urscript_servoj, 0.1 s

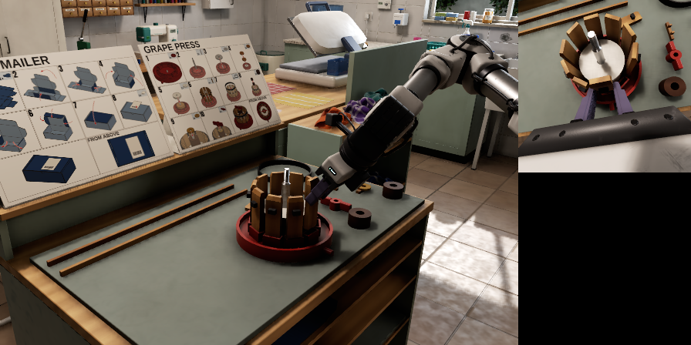R joints 41 107 -87 139 -112 85 -78, 644 156 1021, 58 0 -81, 0 -100 1, 31. Torso joints 676. Base. Camera 182 882 1412, 60 -71 -37, -76 -65 2
servoj([0.7186, 1.8755, -1.5251, 2.4250, -1.9557, 1.4818, -1.3664])
rq_move(184)
set_torso([0.676])
set_base([0.000, 0.000, 0.0000])

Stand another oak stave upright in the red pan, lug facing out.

servoj([0.7144, 1.8673, -1.5567, 2.4371, -1.9993, 1.4749, -1.3453])
rq_move(254)
